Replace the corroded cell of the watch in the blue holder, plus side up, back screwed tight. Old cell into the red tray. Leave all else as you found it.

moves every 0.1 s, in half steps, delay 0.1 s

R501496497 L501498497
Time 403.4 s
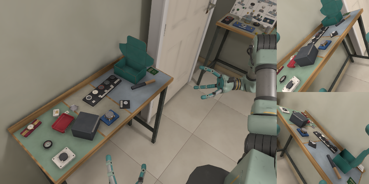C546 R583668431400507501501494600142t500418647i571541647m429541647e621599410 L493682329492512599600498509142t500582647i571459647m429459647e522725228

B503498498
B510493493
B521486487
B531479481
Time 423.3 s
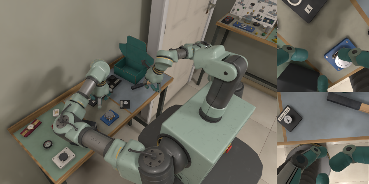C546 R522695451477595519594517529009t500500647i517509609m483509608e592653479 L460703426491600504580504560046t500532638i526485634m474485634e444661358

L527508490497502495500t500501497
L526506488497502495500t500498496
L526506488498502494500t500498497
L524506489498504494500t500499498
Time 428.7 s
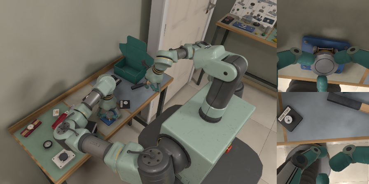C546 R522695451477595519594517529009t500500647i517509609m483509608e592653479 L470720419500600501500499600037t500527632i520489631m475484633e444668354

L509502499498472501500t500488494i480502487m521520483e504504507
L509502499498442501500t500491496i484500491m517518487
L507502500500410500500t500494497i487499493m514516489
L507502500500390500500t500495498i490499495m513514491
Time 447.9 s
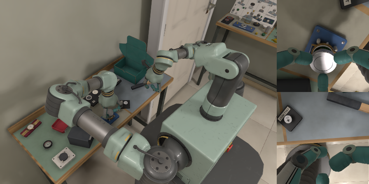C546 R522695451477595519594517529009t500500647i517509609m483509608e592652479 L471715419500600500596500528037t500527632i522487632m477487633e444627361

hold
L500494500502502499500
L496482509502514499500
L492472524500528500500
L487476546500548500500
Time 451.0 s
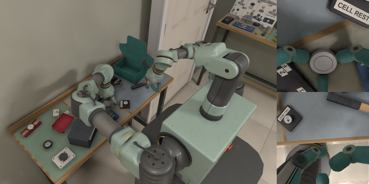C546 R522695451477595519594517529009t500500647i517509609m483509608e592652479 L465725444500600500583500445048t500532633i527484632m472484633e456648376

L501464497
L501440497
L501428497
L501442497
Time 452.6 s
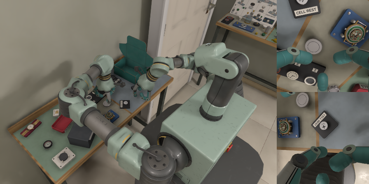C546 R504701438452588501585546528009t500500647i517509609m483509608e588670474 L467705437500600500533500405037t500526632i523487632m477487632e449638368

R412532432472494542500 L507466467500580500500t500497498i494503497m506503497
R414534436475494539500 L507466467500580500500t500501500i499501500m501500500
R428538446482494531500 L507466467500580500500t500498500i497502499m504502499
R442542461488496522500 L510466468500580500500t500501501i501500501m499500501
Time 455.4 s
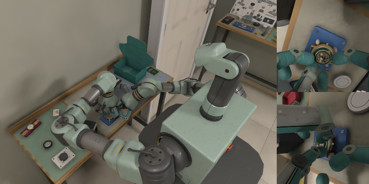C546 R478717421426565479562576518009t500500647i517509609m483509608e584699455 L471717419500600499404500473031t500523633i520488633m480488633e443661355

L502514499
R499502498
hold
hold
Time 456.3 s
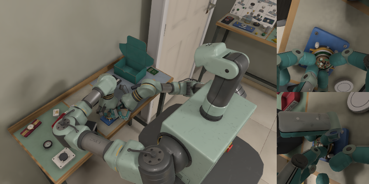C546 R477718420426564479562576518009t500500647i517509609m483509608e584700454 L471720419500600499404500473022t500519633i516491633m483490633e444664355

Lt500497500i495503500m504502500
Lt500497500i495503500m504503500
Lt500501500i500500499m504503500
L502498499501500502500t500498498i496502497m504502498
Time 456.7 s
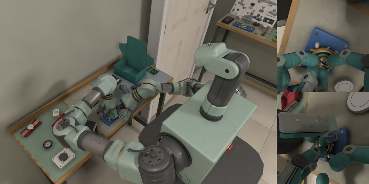C546 R477718420426565479562576518009t500500647i517509609m483509608e584700454 L471720419500600500404500473017t500517633i514492634m485492634e444664355

Lt500497497i494503496m505503496
Lt500496497i493504496
Lt500495497i492504495m506503495
L501498497
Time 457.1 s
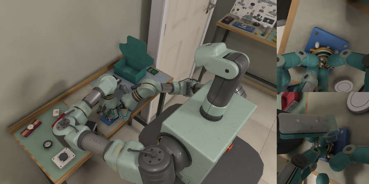C546 R477718420426565479562576518009t500500647i517509609m483509608e584700454 L471720419499600500404499473017t500517633i514492633m486492633e444664355

Lt500494497i491505495m507504495
Lt500494496i491506494m508504494
Rt500501499 L501500497
Lt500493496i490507493m510505493
Lt500492495i489507492
Li488507492m511506492
Lt500491494i487508491m512506491
hold
Lt500490494i486509490m513507490
L501498497i486509489m514508489
Lt500489493i485510489
Li484510488m515508488
Rt500500501 L501496497t500491494i488508491m512506491
hold
L501494497
R501498497t500499500
L501492497
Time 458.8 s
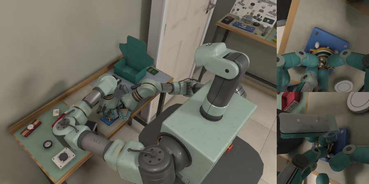C546 R477717420426564479562576518010t500501647i517509609m483509608e584700454 L471720419499600500404499473017t500517633i514492633m486492633e444664355

Lt500490493i486509489m514508489
L501492497t500491494i487509490m512507490
Li488508491m512506491
L502494499
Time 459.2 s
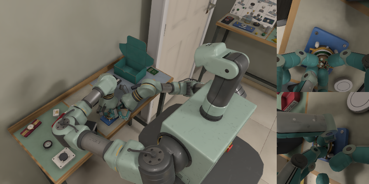C546 R477718420426565479562576518009t500500647i517509609m483509608e584700454 L471719419499600500404499473017t500517633i514492633m486492632e444663355

Lt500491495
hold
hold
R509484499 L501482497t500492495i488507492m511506492
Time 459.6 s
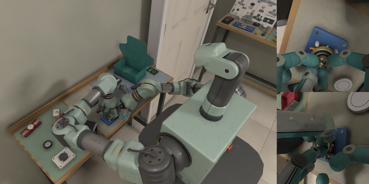C546 R477718420426565479562576518009t500500647i517509609m483509608e584700454 L471719419499600500404499473017t500517633i514492633m486492632e444663355

R519470504 L500466496i489507493m510505493
R536454513502502496500 L490444495504506502500t500493495i490506493m509505493
R552448522507502489500 L474434493509514506500t500494496m508505494
R570446536517504478500 L441434490517528515500i491506494
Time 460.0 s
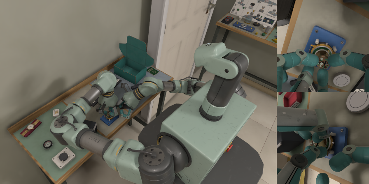C546 R481712422427566480563575518009t500500647i517509609m483509608e586695459 L470712419499600501403499475017t500517633i514492634m486492632e441657354

R583450552524506466500 L412442485524542523500m508504495e470502438
R592454563530508457500 L390454480525550529500i492506494e471526421
R595458568533508451500 L382464478524554530500m507504495
R598462568534508450500 L376472477514554529500i491506494m508504495
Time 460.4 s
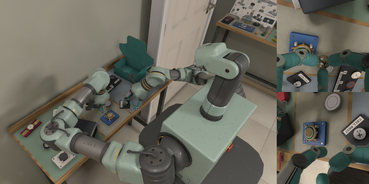C546 R497704432442581494578558525009t500500647i517509609m483509608e587677471 L454703417487598517401487499017t500517633i514492634m486492632e436659341

R596464569533508451500 L376482477502550525500
R587468563532508456500 L375498475490542518500t500493496i490506493m508505494
R574472553526508462500 L380516474483532511500t500492495i489507492m509505493
R546482532517504475500e497438514 L393540473484524505500m510506493
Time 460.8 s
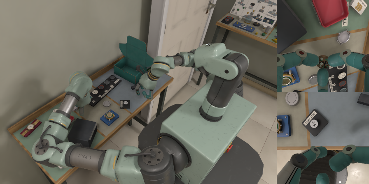C546 R514699445467593514591528529009t500500647i517509609m483509608e588658477 L431700413480595522408474528017t500517633i514492634m486492632e434662332

R521490515 L408556471488516503500
L427562471491510501500
L445556473494506499500
L470534483t500493495i491506493m508505494
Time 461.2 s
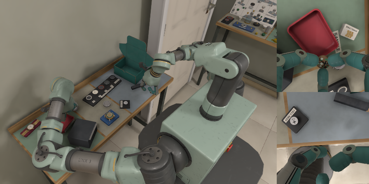C546 R518697448475595519594519529009t500500647i517509609m483509608e588654478 L414711408481597516411476539017t500517633i514492634m486492632e435667330

Lt500495496i492506494m507504495
L501500497
hold
hold
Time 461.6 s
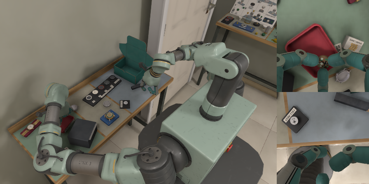C546 R518697448475595519594519529009t500500647i517509609m483509608e588653478 L412714407482597516411477540017t500517633i514493633m486492632e435668329

hold
hold
L503496501
hold
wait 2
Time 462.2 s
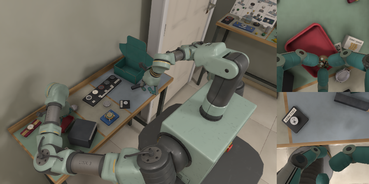C546 R518697448475595519594519529009t500500647i517509609m483509608e588654478 L412714407482597516411477540017t500518633i514493633m486492632e435668329

L502496499
Rt500488504i503502511m497502511
Rt500462509i517510531m483510531
Rt500435504i540524538m460524538
Rt500438498i548528526m451528526
Rt500453491i536521510m464521510
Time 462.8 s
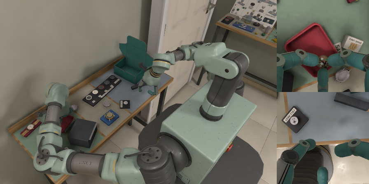C546 R518697448475595519594519529078t500453655i541523644m459523644e588654478 L412714407482597516411477540017t500518633i514493633m486492632e435668329

Rt500476493i521512499m479512499 Lt500494497m506504496
hold
hold
Rt500505500i496498500m504498500 L504514500
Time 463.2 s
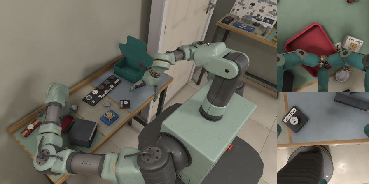C546 R518697448475595519594519529142t500418647i570540647m430540647e588654478 L412714407482597516411477540017t500518633i514493633m486492632e435668329

Rt500515500i490494500m511494500 L504532500
Rt500513500i490494500 L504544500
Rt500509499i491495499m509495499 L502540499
Rt500505500i491495500m509495500 L502532499
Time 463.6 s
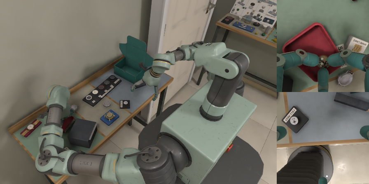C546 R518697448475595519594519529122t500432647i561535647m440535647e588654478 L412720407482597516411477540017t500518633i514493633m486492632e437671329

Rt500504500i490494500m510494500 L503524498
Rt500505500i489494500m511494500 L503512498
Rt500506500i490494500m510494500
Rt500507500i490494500m510494500
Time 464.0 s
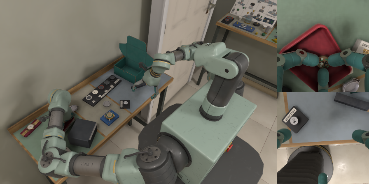C546 R518697448475595519594519529101t500437647i549528647m451528647e588654478 L412724407482597516411477540017t500518633i514493633m486492632e438673329

Rt500508500i490494499m510494499
Rt500508500i490494496m510494495
Rt500509500i489494492m510494491
Rt500509499i488493487m512493487
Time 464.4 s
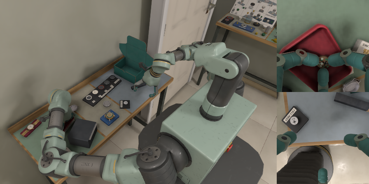C546 R518697448475595519594519529076t500447647i537521644m464521644e588654478 L412724407482597516411477540017t500518633i514493633m486492632e438673329

Rt500510497i490494489m510494490
Rt500512492i491495493m510495494
R488502496498500497500t500512489i493496498m507496498 Lt500497498i496502497m503502498
R468508494494500490500t500512489 Lt500501500i501500500m499500500
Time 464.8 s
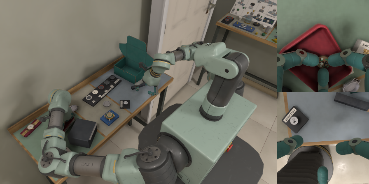C546 R518697448475595519594519529051t500458644i526515633m475515633e588654478 L412724407482597516411477540017t500518633i514493633m486492632e438673329

R444514490488500484500t500510493 L502492499t500502500i502499500m499499500
R426518488485500481500t500508496 L499484498t500503500i503498500m497498500
R418522486483500477500t500506499 L501468497t500506500i507496500m494496500
R415526485483500477500t500498502i499499499m501499500 L501452494i505496500e494484506
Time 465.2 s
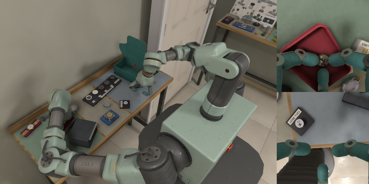C546 R510700447483598513595513528034t500472633i521512633m479512632e577654477 L412723408482597516411477540020t500519633i516492633m485492632e437673329

R422534485483500477500t500496502i495497498m504497498 L508438483502494503500
R431544489487500482500t500503499i499500500m500500501 L516432462505486504500
R454552491490500488500i501501501m499501501 L526432436510476505500t500500499
R478556495 L535438416513470506500i500500499
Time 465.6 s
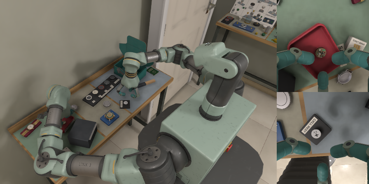C546 R494708444499600502596501528030t500473633i518510632m481511632e558657470 L413712404479596517410474535032t500524633i521488633m480489632e434668322

R496542498t500502500 L541448403515466505500t500499500
R502522499 L543458397514462503500
L543472392511462498500
L542484391507462496500
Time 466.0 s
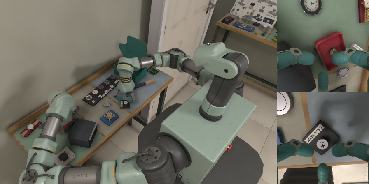C546 R492715444500600500596500528031t500477633i520512633m480512633e558660469 L420703386472594521406469512031t500523633i520489632m480489632e432662303

L541490389505462492500
L542488391505462490500
L541482393507464489500
L539478402508468490500
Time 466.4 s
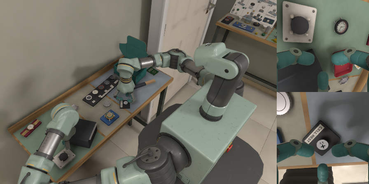C546 R492715444500600500596500528031t500477633i520512633m480512633e558660469 L427701366471594518404473488031t500523633i520488632m480489632e434656285

L535478414509472492500
L529480430507478493500
L521486454506484494500
L511490476
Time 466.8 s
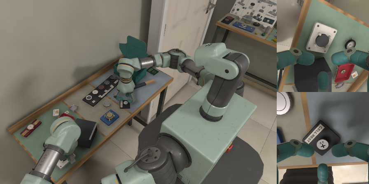C546 R492715443500600500596500528031t500477633i520512633m480512633e558660469 L432698351473594519407479471031t500523633i520488632m480489632e438650270

L506496494
hold
hold
hold
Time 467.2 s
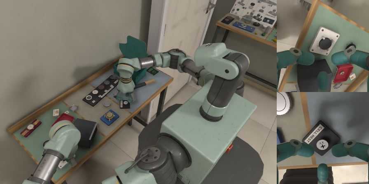C546 R492715444500600500596500528031t500477633i520512633m480512633e558660469 L433698349474595519407480468031t500523633i520488632m480489632e439649269

hold
hold
R506498501
hold
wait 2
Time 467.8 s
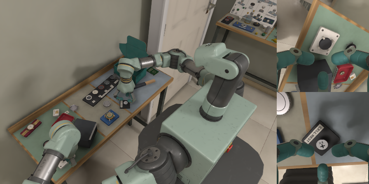C546 R492715444500600500596500528031t500477633i520512633m480512633e558660469 L433698349474595519407480468031t500523633i520488632m480489632e439649269

R502500499
R502516499
R501534497
R502542499
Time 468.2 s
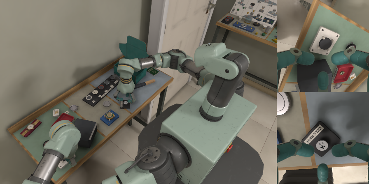C546 R492718444500600500596500528031t500477633i520512633m480512633e558662468 L433698349474595519407480468031t500523633i520488632m480489632e439649269

R502534499
R503518501
hold
hold
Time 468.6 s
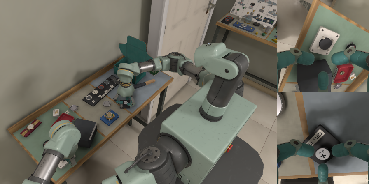C546 R492723443500600500596500528031t500477633i520512633m480512633e558665468 L433698349474595519407480468031t500523633i520488632m480489632e439649269

hold
R502498499t500504500i496498500m504498500
R502500499498500501500t500505500m505497500
Rt500505500i495497500
Rt500504500i495497500m505497500
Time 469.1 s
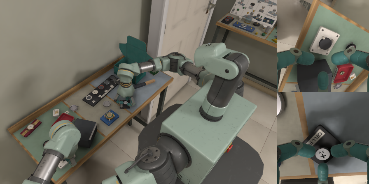C546 R492723443500600500596500528024t500480633i518510633m483510633e559665468 L433698349474595519407480468031t500523633i520488632m480489632e439649269

Rt500503500i496497500m505497500
Rt500504500i495497500m505497500
R503496501t500499499i499499499m501499499
R503496501t500502497i495498496m504497496
